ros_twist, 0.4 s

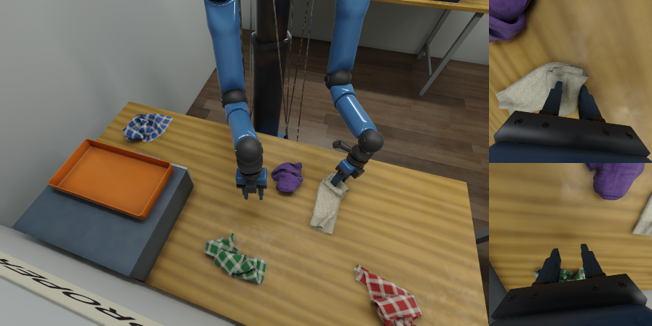R 553 -203 128, 14 3 -99, 24 97 6, 40. L 506 148 23, 9 -25 -96, -34 90 -26, 33. Base. Camera 900 -262 885, -54 5 -84, 16 99 -4

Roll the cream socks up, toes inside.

right_twist: {linear: {x: 0.000, y: 0.000, z: 0.000}, angular: {x: 0.00, y: 0.00, z: 0.00}}
right_gripper: {position: 0.040}
left_twist: {linear: {x: 0.003, y: -0.009, z: 0.000}, angular: {x: -0.02, y: 0.01, z: 0.00}}
left_gripper: {position: 0.022}
cmd_vel: {linear: {x: 0.000, y: 0.000}, angular: {z: 0.000}}
